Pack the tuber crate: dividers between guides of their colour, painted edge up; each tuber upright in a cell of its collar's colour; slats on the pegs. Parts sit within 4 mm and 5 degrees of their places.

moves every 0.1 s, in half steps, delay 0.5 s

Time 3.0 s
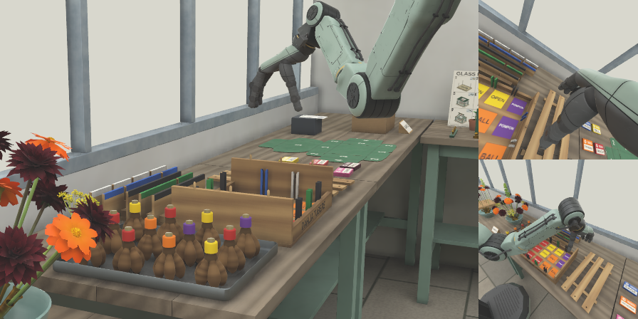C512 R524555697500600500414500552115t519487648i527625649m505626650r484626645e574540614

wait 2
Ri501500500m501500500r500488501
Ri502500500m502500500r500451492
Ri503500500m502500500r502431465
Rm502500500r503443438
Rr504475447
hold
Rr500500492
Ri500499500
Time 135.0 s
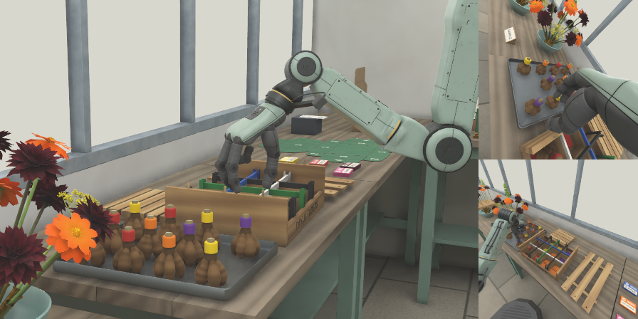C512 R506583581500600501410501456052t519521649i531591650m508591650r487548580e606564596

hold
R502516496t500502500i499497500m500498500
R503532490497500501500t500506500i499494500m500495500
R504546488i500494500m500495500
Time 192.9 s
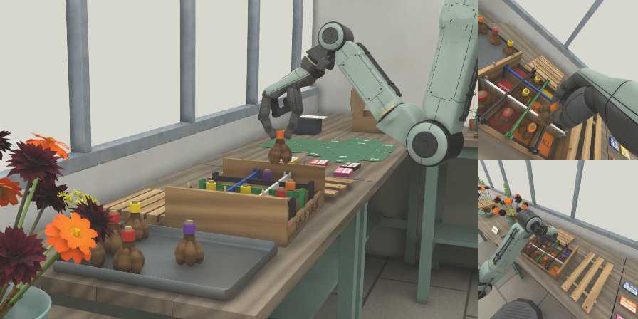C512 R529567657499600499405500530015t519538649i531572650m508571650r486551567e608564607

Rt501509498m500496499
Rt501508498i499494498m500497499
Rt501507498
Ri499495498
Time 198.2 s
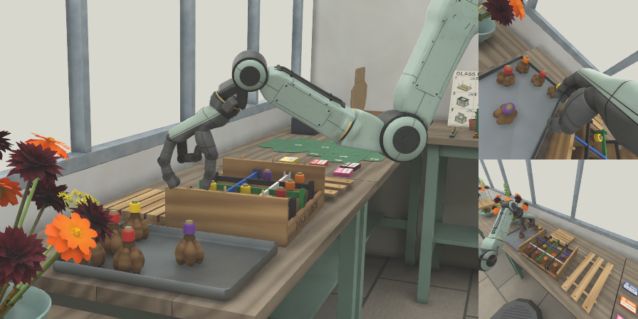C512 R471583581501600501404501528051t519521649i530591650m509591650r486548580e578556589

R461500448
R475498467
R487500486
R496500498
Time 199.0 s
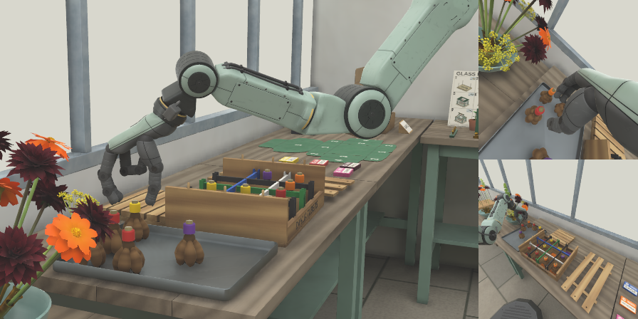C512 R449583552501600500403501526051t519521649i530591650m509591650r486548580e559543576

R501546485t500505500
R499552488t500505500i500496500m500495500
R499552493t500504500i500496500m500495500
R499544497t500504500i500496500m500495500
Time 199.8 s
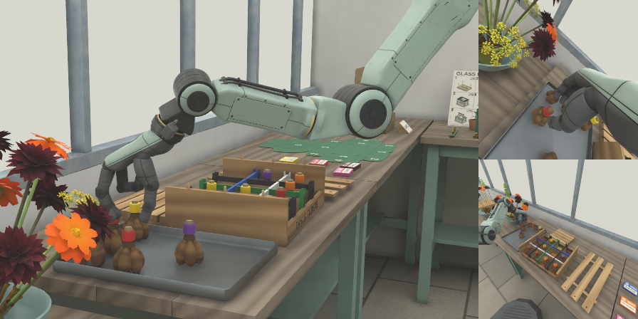C512 R449593549500600500403500526040t519527649i530586650m508585650r486548580e560544575

Rt500505500i500496500m500495500
Rt500504500i500496500m500495500
Rt500505500i500496500m500495500
Rt500500499i500496500m499500500
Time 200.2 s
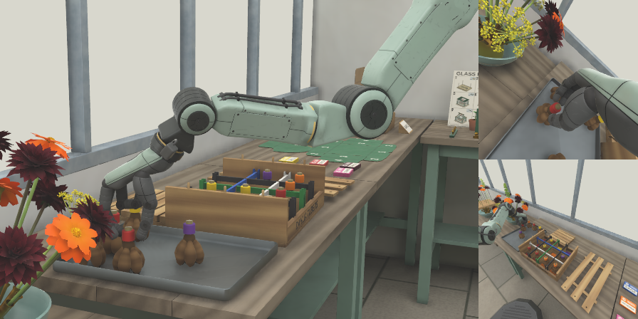C512 R449599549500600500403500526029t519532649i530581650m508579650r486548580e561544575

Rt500500499i500496500
Rt500504499i500501500m500498499
R500498500t501510498i500500499m500495498r500501498
Ri500499499m500496499r501500496
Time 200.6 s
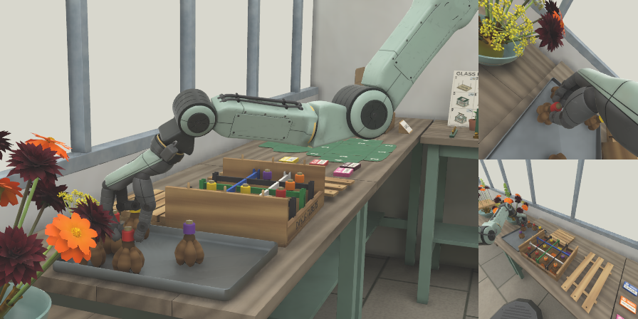C512 R449599549500600500403500526019t520537649i530576650m509573650r486548580e561544575

Ri500496499m500495498
Rt500508498i499496499r500500496
Rr500500497
Rt500509498r500500497
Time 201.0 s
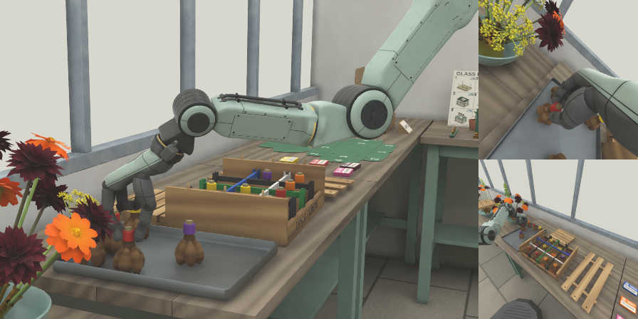C512 R449599549500600500403500526017t519537649i531575650m508573650r486548580e561544575

R500496500r500501497
R502492501i500496499m500494498r500501497
R502480501r500501497
R500462500r500501497
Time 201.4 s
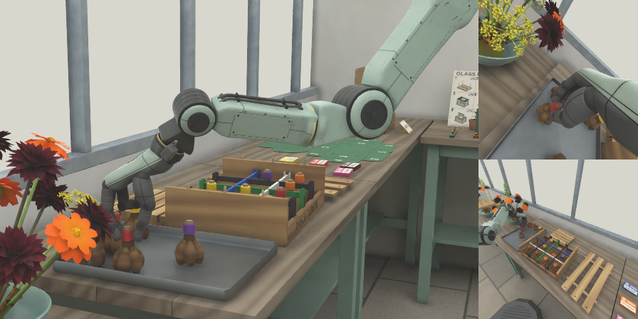C512 R449599549500600500403500526016t520539648i531574650m508572650r487548575e561544575

R498438499t501510498i499496499m499494498
R500416500t501511497r500501498
R507404508t501512497i499495499r500502499
R516402522m500493497
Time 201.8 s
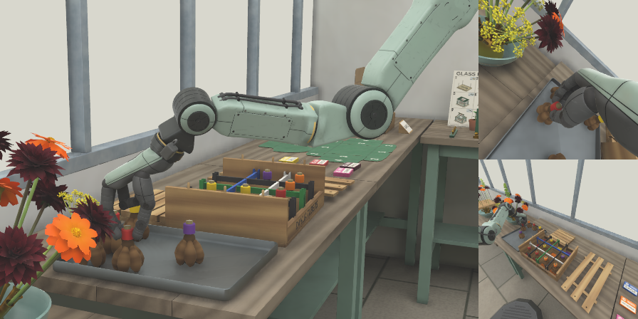C512 R449598549500600500403500526016t520539649i531574650m508572650r487549571e561544575

R530418542
R546444564
R556470579
R559486587
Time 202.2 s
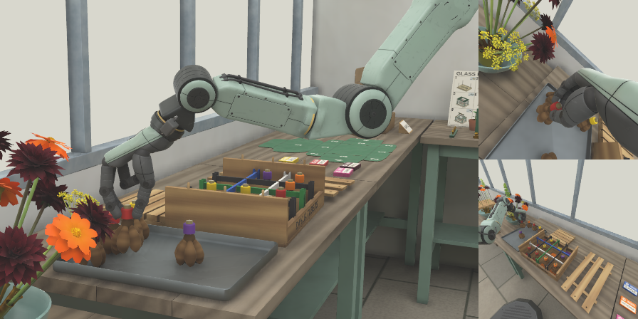C512 R449583549499600499403499526015t520539649i531575650m508572650r487551568e560543575

R561498588
R562502589
R563504587
R563502587
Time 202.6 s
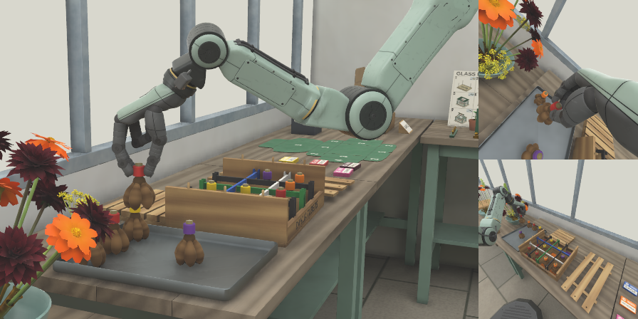C512 R457568560499600499403499526015t520539649i531574650m508572650r487552567e564548580

R562502589501498498500
R561502588
R561504588
R561502586
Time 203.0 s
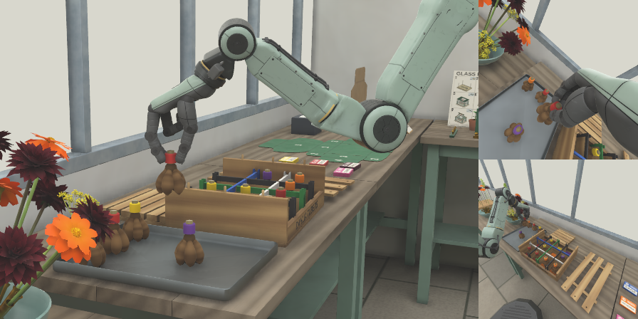C512 R470567579499600499403499526015t520539649i531574650m508572650r487552567e576555589

R559510582
R549524570
R535534550
R517536524
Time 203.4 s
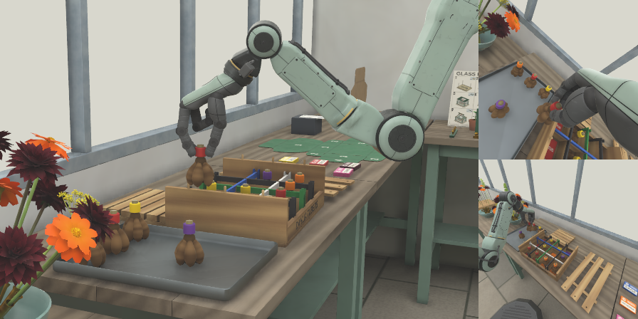C512 R484567597499600499403499524015t520539649i531574650m508572650r487552567e587560596

R505530507
hold
R500502500
hold
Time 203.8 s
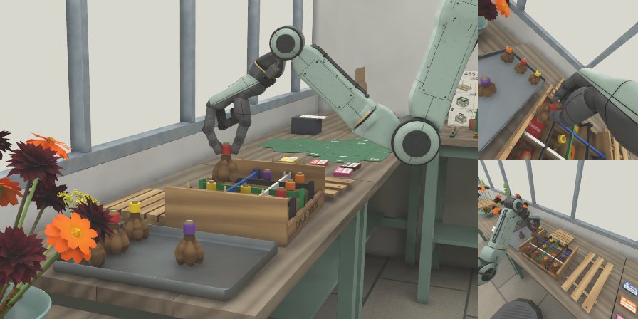C512 R496571614499600499403499525015t520539649i531574650m508572650r487552567e598563600

hold
R501520498
R503542499501500498500
R502564501
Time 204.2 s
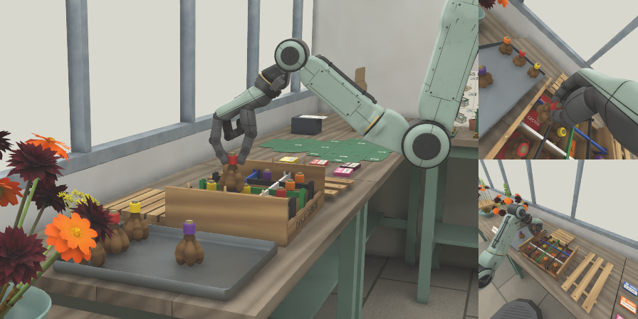C512 R497576616499600500403500525015t520539649i531574650m508572650r487552567e600563600

R500578500
R502576501
R502560501
R500540500
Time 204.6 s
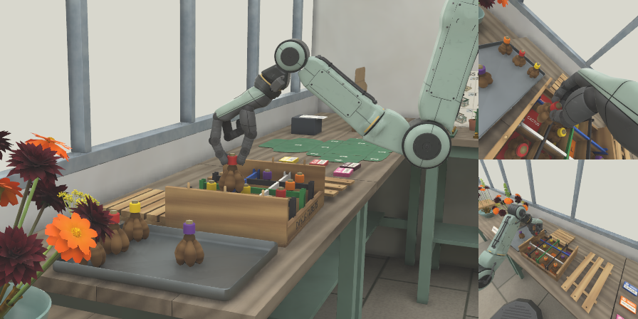C512 R497579616500600500403500525015t520539649i531574650m508572650r487552567e602564599

R500522500
hold
hold
R500502500t500508498i499496499m500495498
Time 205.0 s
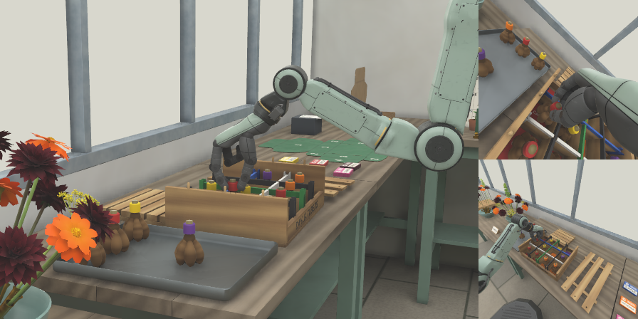C512 R498594616501600500403501525015t520539649i531574650m508572650r487552567e608565598

R500504500t500503499i500499499m500498499
Rt500499500i500501500m500501500
hold
Ri500501500m500501500
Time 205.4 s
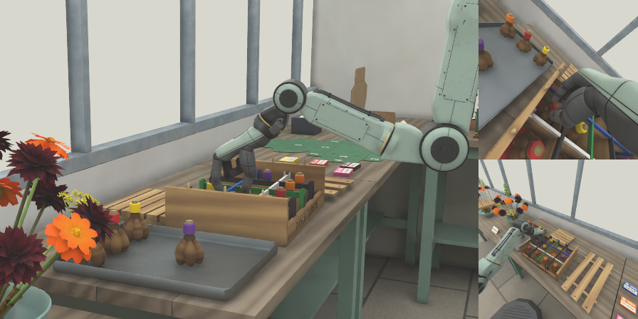C512 R498598616500600500403500525015t520539649i531574650m508572650r487552567e609565598

Rt500499500i500501500m500501500
R501496498t500497500i500503500m500503500
R501488498t500493500i500507500m500508500r500498503
R500472500t500491500i500509500m500511500r500497507
R497454496t500490500i500510500m500511500r500497508
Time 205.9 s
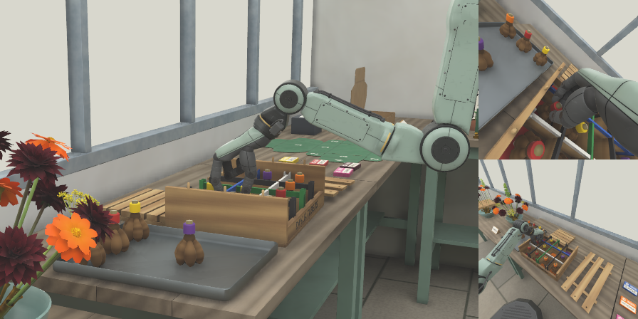C512 R498599616500600500403500525018t520537649i531576650m508573650r487552567e609565598

R490436477t500490500i500510500m500510500r500499507
R481430454i500506500r500500505
R471452429i500502500r500500503
R465482410
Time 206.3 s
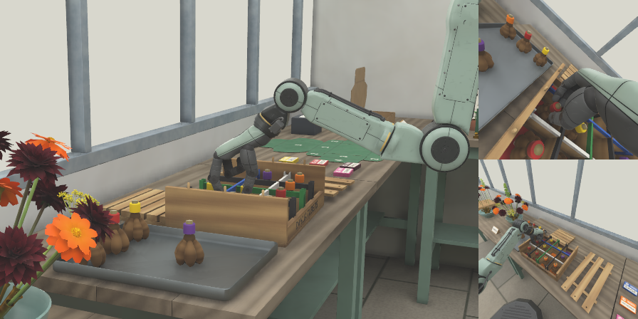C512 R498596616500600500403500525032t520531649i531582650m508581650r487550571e609565598

R461498401r500500501
R461500401
R461500401
R463500402
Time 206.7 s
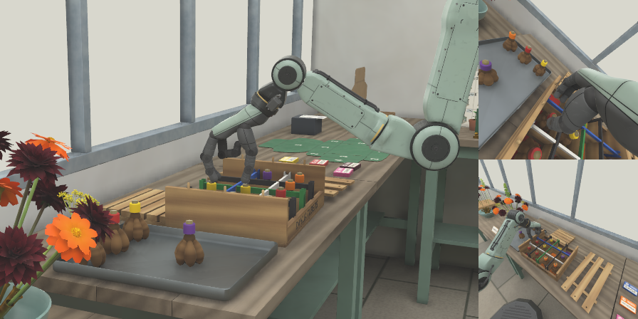C512 R494583606500600500403500525051t520521649i531591650m508591650r487549579e601564597

R466500408
R470500419499502502500
R476498438
R484498460
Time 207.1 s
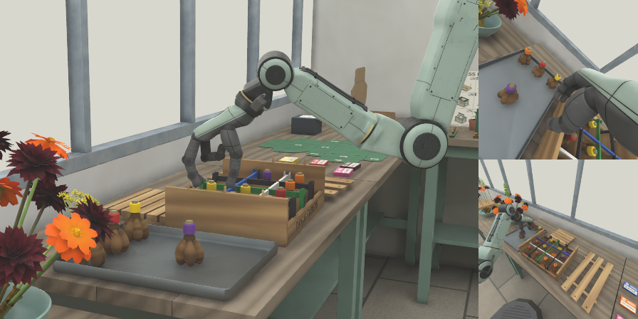C512 R485583585501600500403500525051t520521649i531591650m508591650r487549580e593562592

R493500483
hold
hold
R500500500
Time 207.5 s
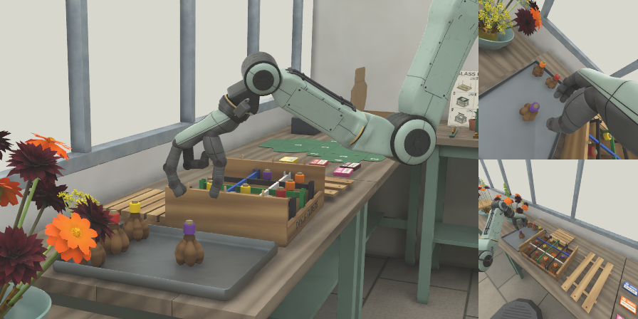C512 R478583567500600501403500526051t520521649i531591650m508591650r487549580e585559586

hold
R500508496t500505500i500497500m500496500
R498522490t500506500i500495500m500495500
R498538486t500506500i500495500m500495500
